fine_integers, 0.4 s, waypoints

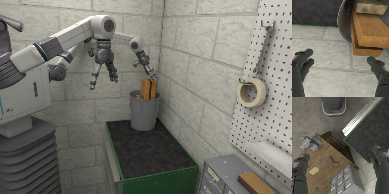R 514 100 527, 0 0 -100, 0 100 0, 126, tips 0 -75 146, 12 74 147, -12 74 147. L 475 669 448, 38 32 -87, -70 72 -4, 114, tips 0 66 146, 12 -65 147, -12 -65 147. Camera 1034 -571 772, -40 85 -34, 89 45 6
51379,10021,52697,8,-31395,-31,12610,0,-7490,14558,1151,7363,14674,-1152,7363,14674,47533,66916,44756,-10063,24425,2123,11432,0,6626,14561,1152,-6522,14687,-1151,-6511,14703

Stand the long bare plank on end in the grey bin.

51375,10100,52678,11,-31402,17,12610,0,-7487,14560,1152,7360,14675,-1151,7360,14675,49628,62048,45687,-10064,24436,2085,11566,0,6622,14558,1151,-6559,14678,-1151,-6548,14694
